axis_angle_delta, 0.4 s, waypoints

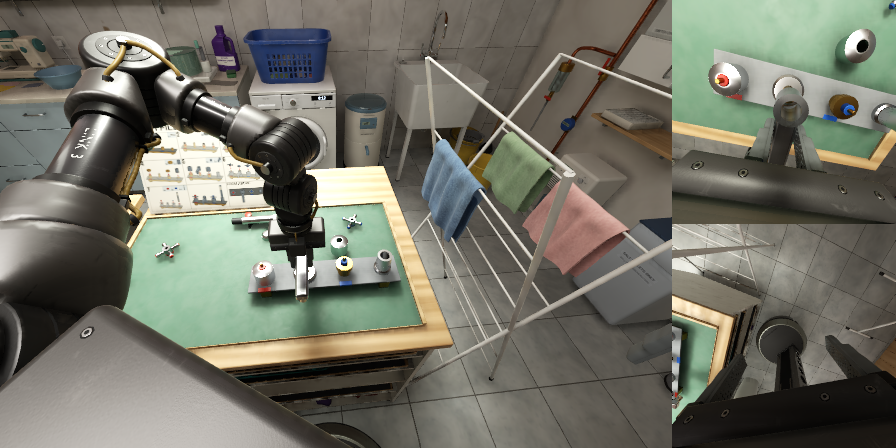R 340 -300 325, 0 0 -100, -42 -91 0, 110. L 414 256 152, 0 0 -100, 50 -86 -1, 28. Base. Camera 123 34 648, 63 29 -72, 42 -91 0

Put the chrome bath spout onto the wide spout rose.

right position: 0.0 0.0 0.0
left position: 0.1 0.0 -0.5; rotation: -0.35 0.91 0.21 0.1; gripper: 0.1
